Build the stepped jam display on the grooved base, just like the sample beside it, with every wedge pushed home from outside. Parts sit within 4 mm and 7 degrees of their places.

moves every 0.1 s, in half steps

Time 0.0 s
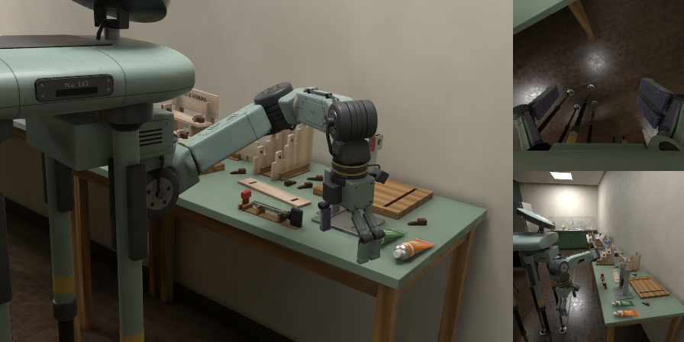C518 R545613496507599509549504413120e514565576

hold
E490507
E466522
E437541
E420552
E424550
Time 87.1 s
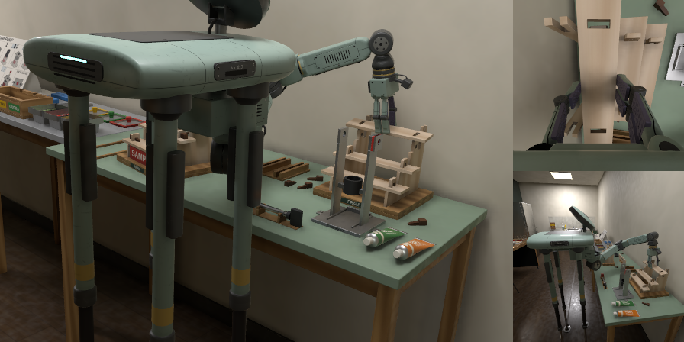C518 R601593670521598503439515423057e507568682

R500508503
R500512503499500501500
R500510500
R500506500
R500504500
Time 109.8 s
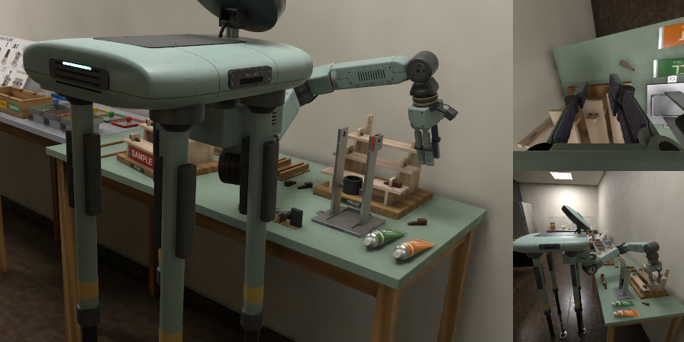C518 R621602621526596509430525433036e529567657

R496518484487462501500e510508499
R496518484489464502500e507500496
R496520484490464504500e509498495
R498520483490464504500e510500496
R496522484488462505500
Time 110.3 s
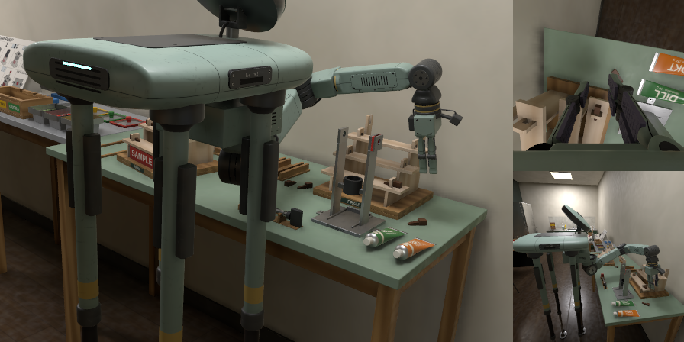C518 R620607616521597507456516411033e531568657

R498524486488462508500
R498526486488462508500
R496528487491464508500
R495532486492464510500
R496536487492464512500
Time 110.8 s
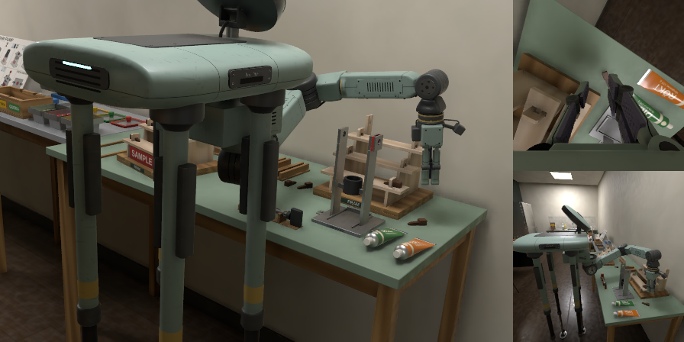C518 R619614612512599504488505401033e535569655

R498542489492464512500
R498552489492464512500
R498562491494468511500
R497564494497474508500
R497542497500484506500
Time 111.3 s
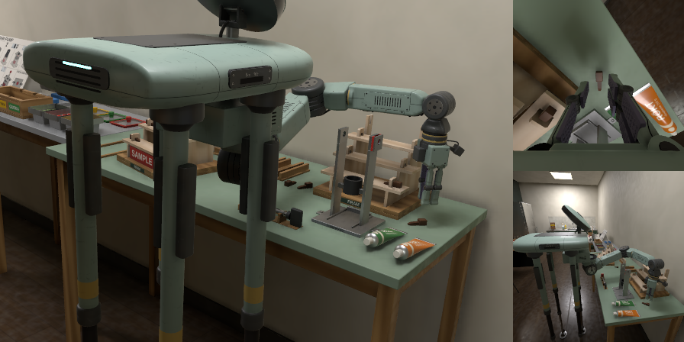C518 R618628610501600500518500402033e539573655

R499514499
hold
hold
R501500501
hold
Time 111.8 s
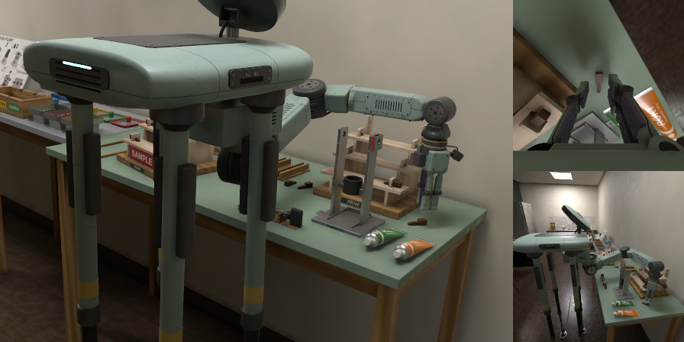C518 R618630610500600500521500402033e540574654

hold
hold
R499524499499502499500
R499544499
R500548500
R501540499499502501500
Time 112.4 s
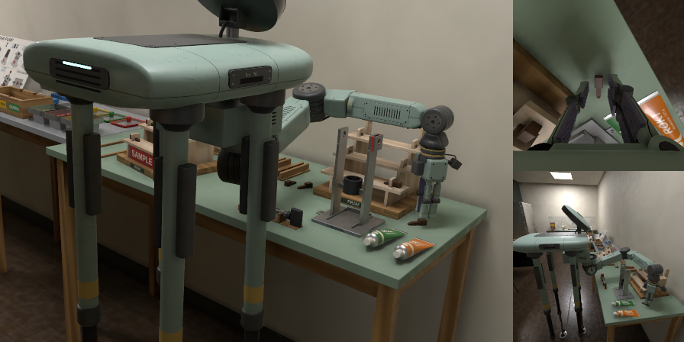C518 R618637610501600500520500402033e540577656

R500534497
R500530500
R500520500
hold
R500500500
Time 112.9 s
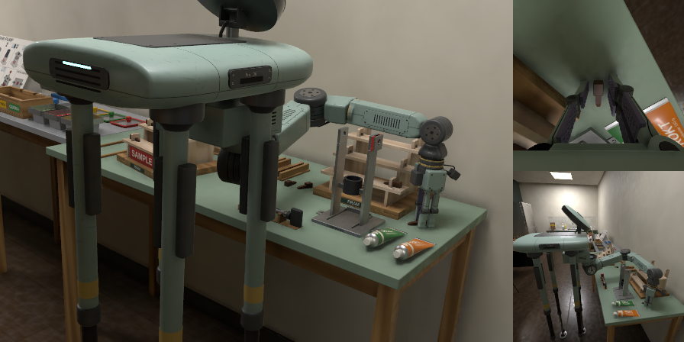C518 R618643610500600499519499402033e540580656

R500500500500500500467
hold
hold
hold
hold
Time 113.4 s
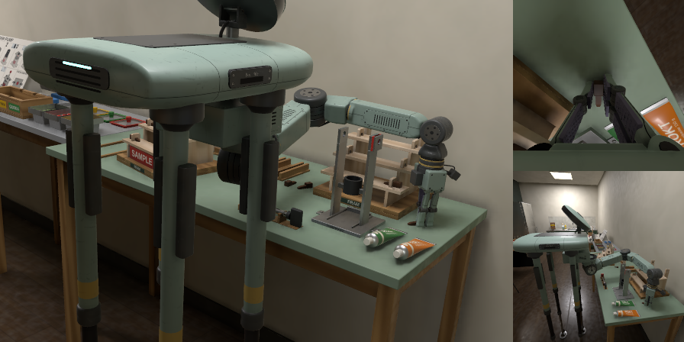C518 R618643610500600499519499402016e540580656

hold
hold
hold
R500496500
R500482500
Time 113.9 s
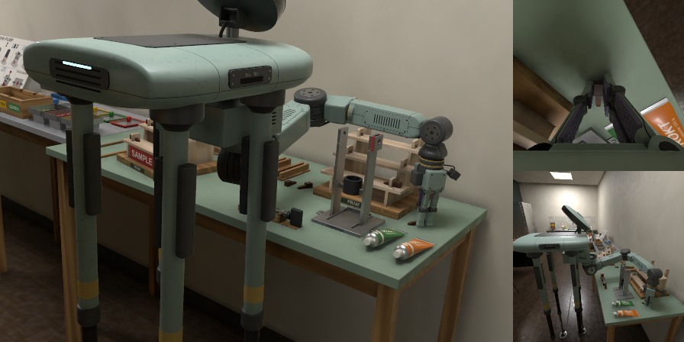C518 R618643610500600499519499402015e540580656

R500466500
R500460500
R500462500
R500476500
hold
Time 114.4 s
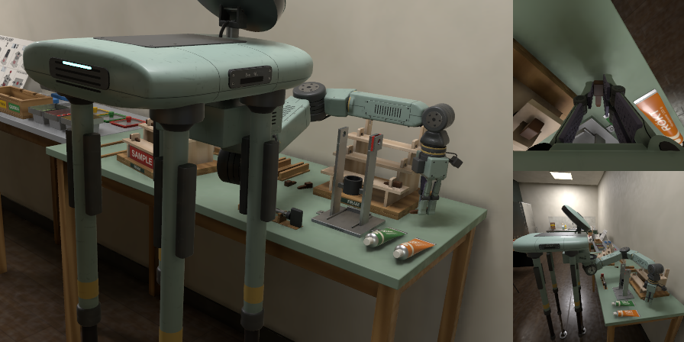C518 R618634610500600499519499402015e540576655

hold
hold
R500474506502512496500
R499450514502524493500
R500438524502530493500
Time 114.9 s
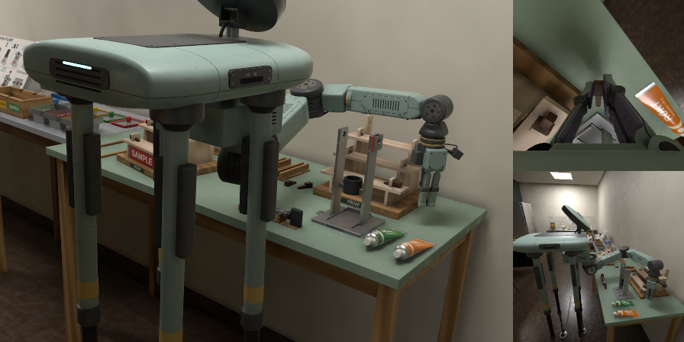C518 R618629611503600500511500401015e538574655

R501442531503534494500
R504446534504536496500
R505450536504538496500
R507456540504536499500
R507462543504536502500
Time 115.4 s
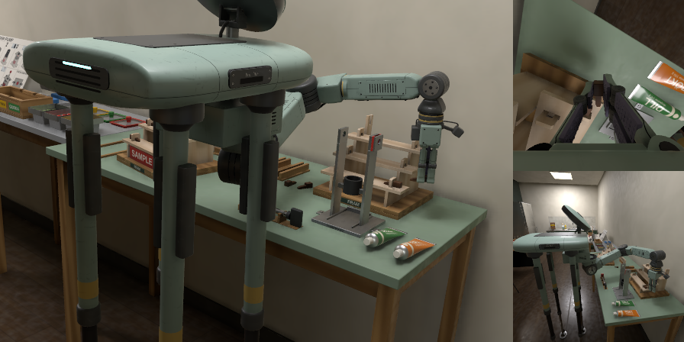C518 R619614621506600501476503403015e534571656

R508466544503536503500
R508472544501536504500
R508482544500536506500
R508490544501536507500
R503504538501532507500
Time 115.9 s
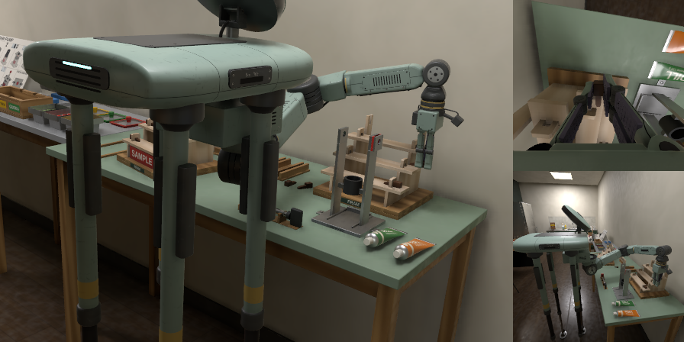C518 R621609633502600500445501416015e536571656

R500514530500526506500
R498514518498516504500
hold
hold
hold
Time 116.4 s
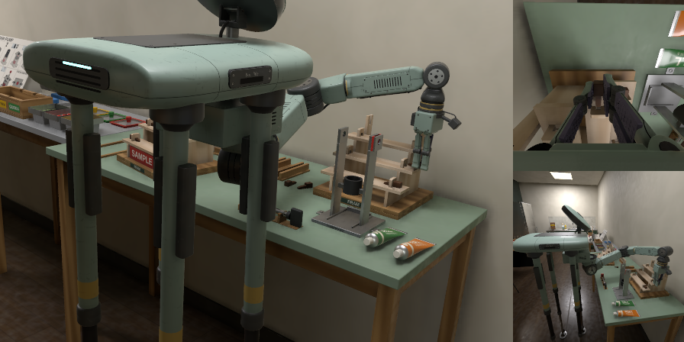C518 R621611636499600500437499422015e536573656

hold
R496506504
R490510509501500499500
R487508512
R487504512500498500510
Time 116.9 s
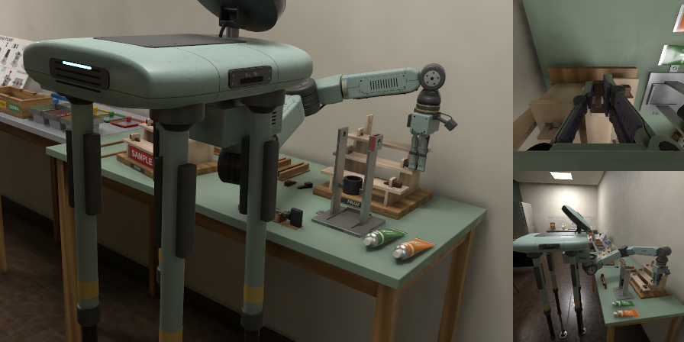C518 R619612638500600500438500422016e534573657

R490502507500500500500
hold
hold
R500496500
R499482499
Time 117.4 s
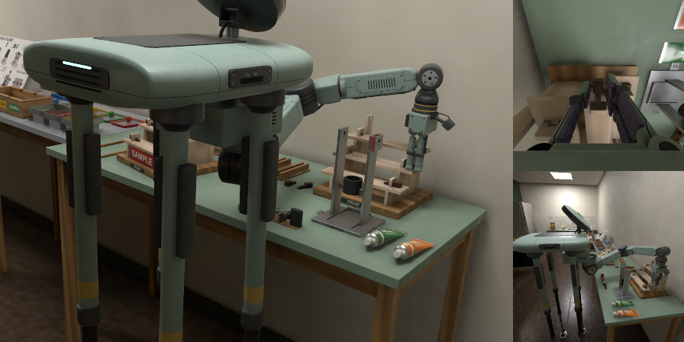C518 R618612638500600500437500422025e533573658

R494468500
R482466498
R473474495499506499509
R480486496499542499500e488508508
R494496500500582500518e501512504
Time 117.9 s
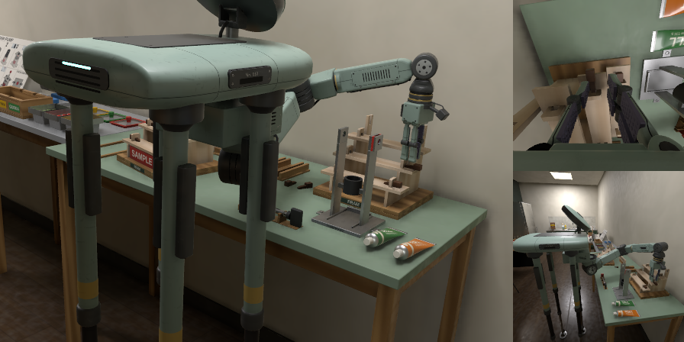C518 R614605638501600500423501436034e529571659

R500500500500604503500
R500500500501608501515e502490496
R500500500500608500500
R500500500500608500515e503504500
R500502500501608501500e499494499
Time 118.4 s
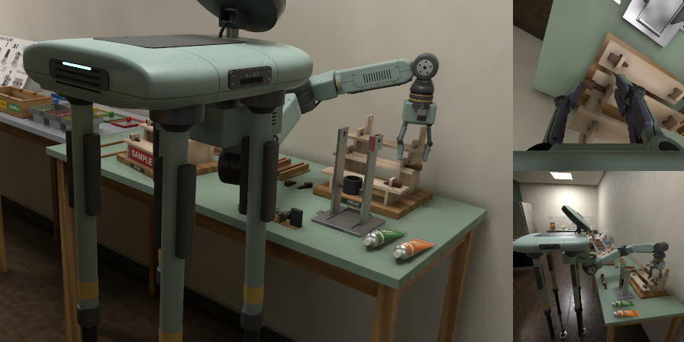C518 R614606638500600500404500528060e530572659

R500500500501602501500e497488497
R499498499500562500500
R500500500500524500500
hold
hold
hold
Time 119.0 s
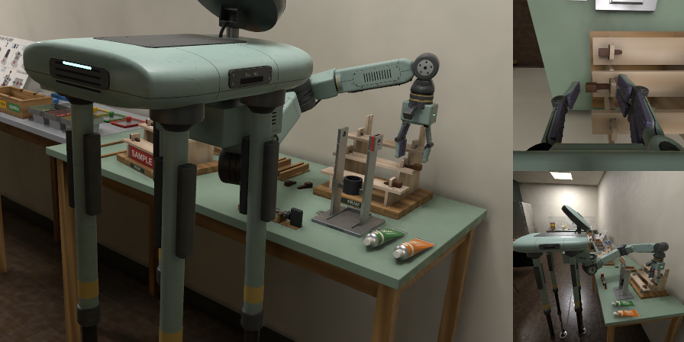C518 R614605638500600501422499562062e530571658

R503510506
R505518512499500501503
R506522516
R505520514499500499488
R501512510
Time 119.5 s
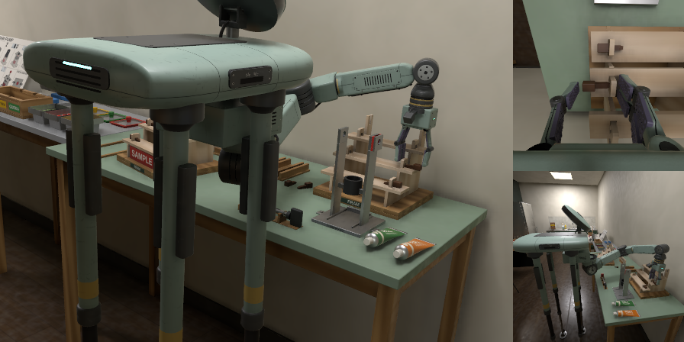C518 R615610640500600500422500562065e530574659

R497504506500500500475
R494500505
R493500507500500500466
R491500508
R491502508
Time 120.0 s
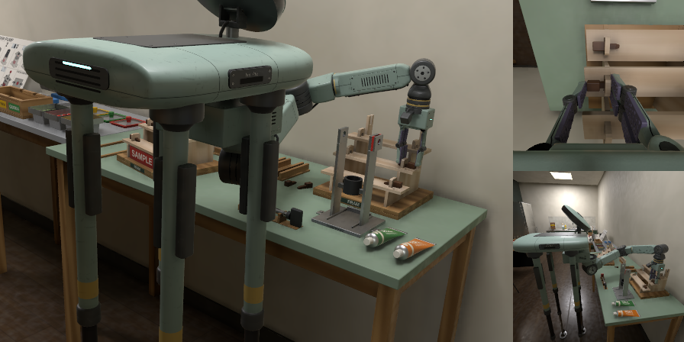C518 R613610642500600500422500562035e528574660

R494502505
hold
hold
R500502500500498500508
hold
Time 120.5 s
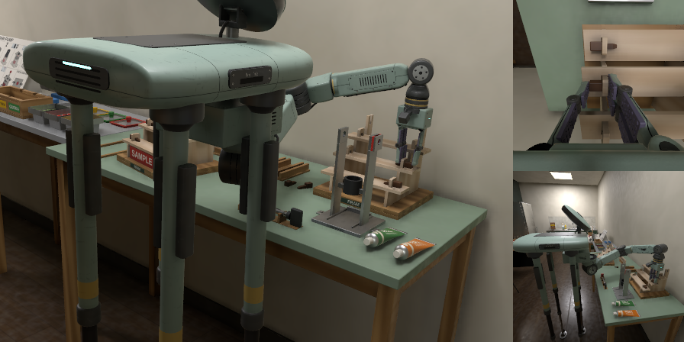C518 R612610643500600500422500562031e528574660

hold
hold
R500496500
R500478500
R500458497
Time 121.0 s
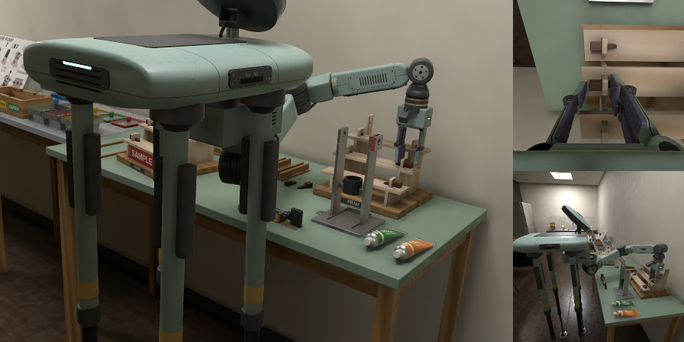C518 R612608643500600500421500562039e528573660

R498450491
R494454487
R496470490
hold
R500500500
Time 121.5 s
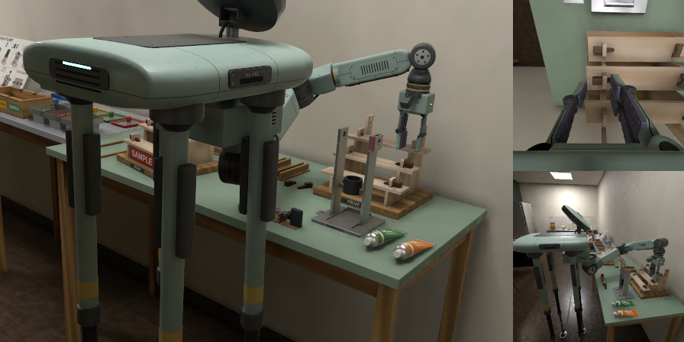C518 R612599641500600500421500562039e528569658

hold
hold
hold
R497482500502490496500
R493462501505478490500
R487460504506470486500
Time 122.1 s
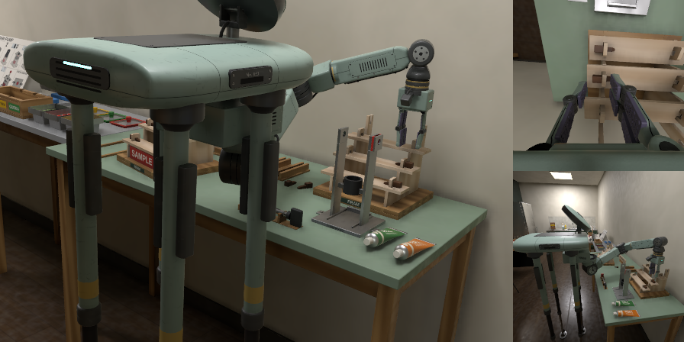C518 R611597641502600501419501558039e526566658

R483472505508468485500
R480484508505466485500
R478490506504466483500
R477496507504466483500
R476498509502466485497
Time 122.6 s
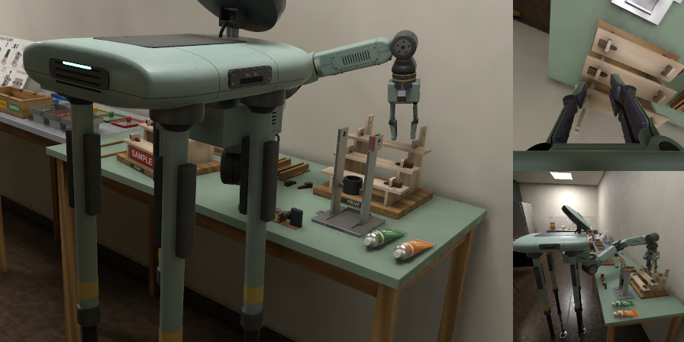C518 R606591643516598509405513529039e514563660

R474500510501464486497
R473502511501464486500
R470504511498464486500
R468506513498464486500
R468508513496464487500
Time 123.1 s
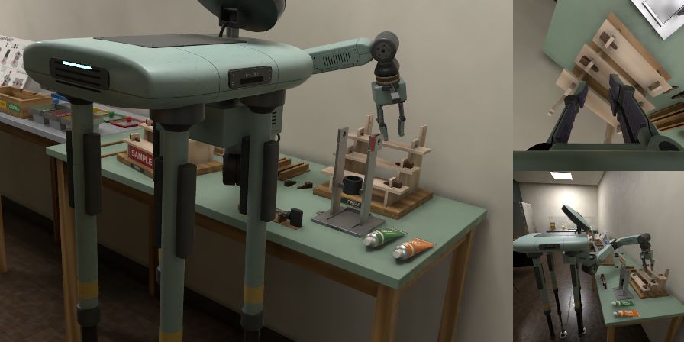C518 R598592646525596516403526497036e501562661

R468508513496464487500
R468508513495466488500e466524510
R467508514495466488500e468532513
R467510517493464490500e467524508
R465508515495464491500
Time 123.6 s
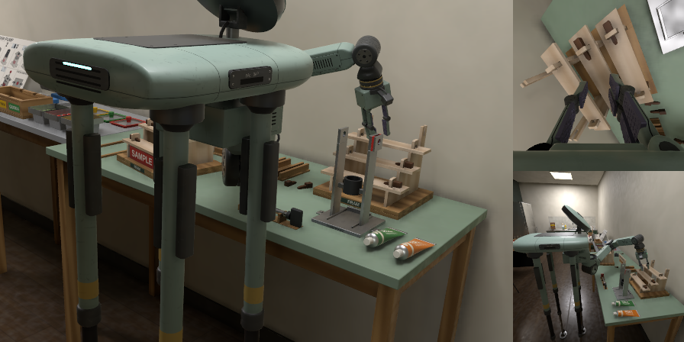C518 R590594649530593521413535465036e490567663

R465510515495464491500
R464510517492464491500
R465510518490464492500
R465510518490464492500
R462512518493464493500
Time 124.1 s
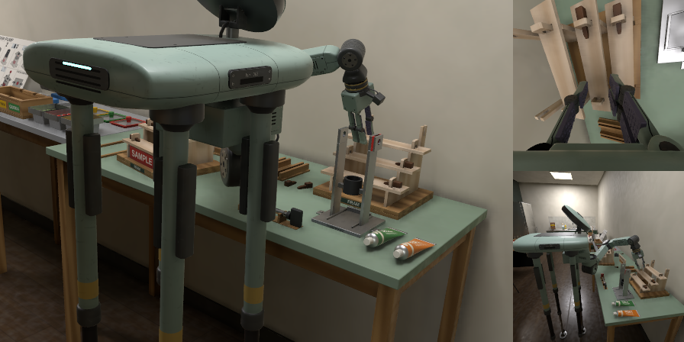C518 R580597654529592524433538436036e480568662

R462512518492464494497
R464512520492464494497
R462512521489464494500
R462514521489464494500
R464514520489464494500
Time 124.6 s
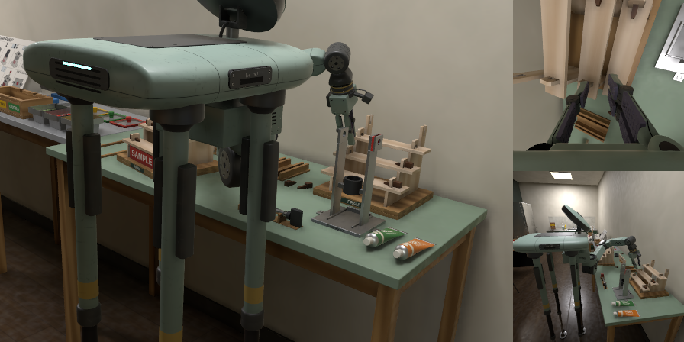C518 R570600659527593526460535415033e469570660

R462514521489464497500
R462514521489464497500
R462516521487464495500
R462518521487464495500
R465520521487466495500
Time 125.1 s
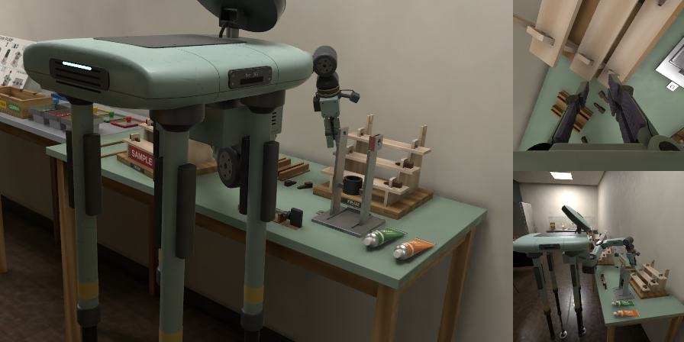C518 R560604664523594524492526404033e460572657

R465522521486466497500
R465524521486464497500
R468526521486464497500
R469532520486466497500
R468540521485466498500
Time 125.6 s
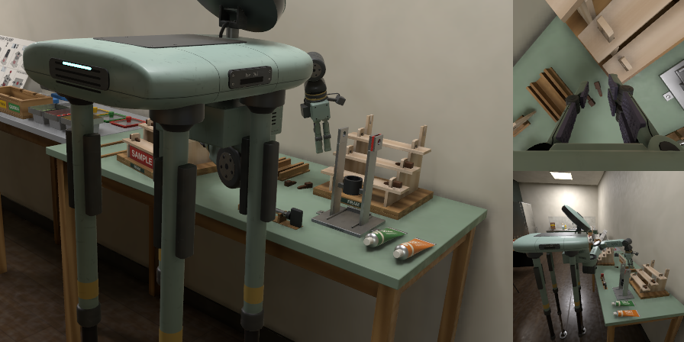C518 R552611670520596518524513404033e452576655

R471548518485466498500
R474560516485466498500
R481568512486472497500
R488568508490478498500e484538501
R494544503496488498500e493526501
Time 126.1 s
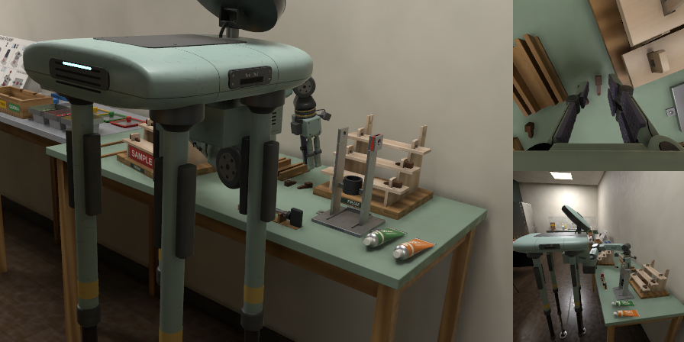C518 R546627674518598510549500413033e447584654

R500516500e497508500
Re500502500
R500498500500500500500
hold
hold
hold
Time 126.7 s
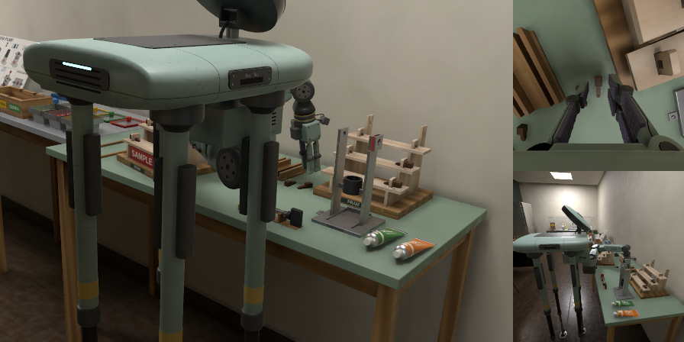C518 R546629674518598511551500414033e446585654

R500524500
R501546501
R501550501
R500538500
R499532499
